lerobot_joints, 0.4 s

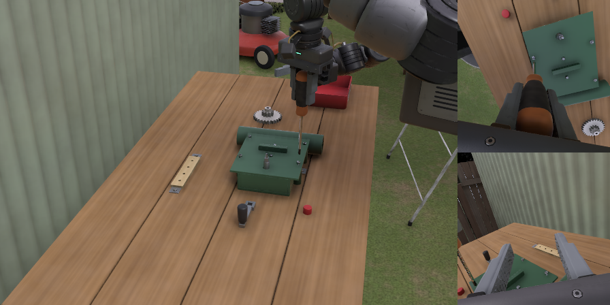R joints 49 55 -91 110 17 15 -125, 499 -125 192, 40 92 0, 92 -40 1, 54. L joints 110 3 -107 121 -64 9 107, 383 24 220, 0 -3 -100, 98 -19 0, 29. Torso joints 804. Base. Camera -102 1060 721, 48 -73 -49, -84 -54 -1
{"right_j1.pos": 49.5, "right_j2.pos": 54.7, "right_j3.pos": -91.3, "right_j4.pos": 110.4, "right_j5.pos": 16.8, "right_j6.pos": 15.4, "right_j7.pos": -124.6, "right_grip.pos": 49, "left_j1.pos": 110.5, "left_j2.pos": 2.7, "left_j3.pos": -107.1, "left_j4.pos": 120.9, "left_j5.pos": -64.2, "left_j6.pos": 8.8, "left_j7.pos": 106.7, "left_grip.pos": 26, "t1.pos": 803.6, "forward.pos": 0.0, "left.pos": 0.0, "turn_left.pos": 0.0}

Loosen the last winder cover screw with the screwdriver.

{"right_j1.pos": 49.5, "right_j2.pos": 54.7, "right_j3.pos": -91.3, "right_j4.pos": 110.5, "right_j5.pos": 16.7, "right_j6.pos": 15.3, "right_j7.pos": -124.6, "right_grip.pos": 49, "left_j1.pos": 111.9, "left_j2.pos": -0.1, "left_j3.pos": -108.8, "left_j4.pos": 116.7, "left_j5.pos": -62.0, "left_j6.pos": 12.3, "left_j7.pos": 59.2, "left_grip.pos": 0, "t1.pos": 803.1, "forward.pos": 0.0, "left.pos": 0.0, "turn_left.pos": 0.0}
